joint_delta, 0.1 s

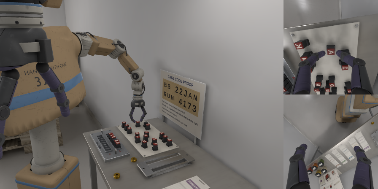R joints 160 36 -146 104 -76 48 47, 338 -371 481, 0 0 -100, 0 100 0, 126, tips 0 -74 146, 0 74 147. L joints 61 81 -113 78 -38 5 -52, 203 608 46, 0 -1 -100, 80 61 0, 29, tips 0 23 146, 0 -23 147. Torso joints 704. Base. Camera 580 -618 630, -26 92 -30, 96 28 0

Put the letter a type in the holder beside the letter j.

Ri500500500 L482485496483521505505499t500499500i500501500 B500500500
